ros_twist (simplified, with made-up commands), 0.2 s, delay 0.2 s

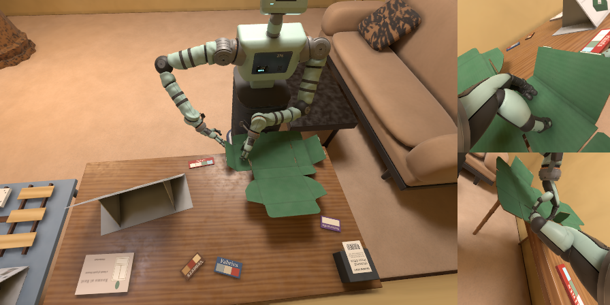R 316 -317 774, 13 16 -98, 61 76 21, 45, tips 51 68 52, 22 119 83, 3 131 83. L 407 -169 783, -1 -34 -94, -98 19 -6, 48, tips 13 -9 104, 17 -70 106, 3 -70 105. Base. Camera 1025 -322 1769, -54 7 -84, 10 99 2

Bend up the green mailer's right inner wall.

right_twist: {linear: {x: 0.094, y: 0.083, z: 0.037}, angular: {x: -0.01, y: 0.00, z: 0.56}}
right_gripper: {position: 0.046}
right_thumb: {thumb_x: 0.000, thumb_y: 0.000, thumb_z: 0.000}
right_index: {index_x: 0.019, index_y: 0.001, index_z: -0.001}
right_middle: {middle_x: -0.002, middle_y: 0.001, middle_z: 0.000}
left_twist: {linear: {x: 0.000, y: 0.000, z: 0.000}, angular: {x: 0.00, y: 0.00, z: 0.00}}
left_gripper: {position: 0.047}
left_thumb: {thumb_x: 0.000, thumb_y: 0.000, thumb_z: 0.000}
left_index: {index_x: 0.000, index_y: 0.000, index_z: 0.000}
left_middle: {middle_x: 0.000, middle_y: 0.000, middle_z: 0.000}
cmd_vel: {linear: {x: 0.000, y: 0.000}, angular: {z: 0.00}}
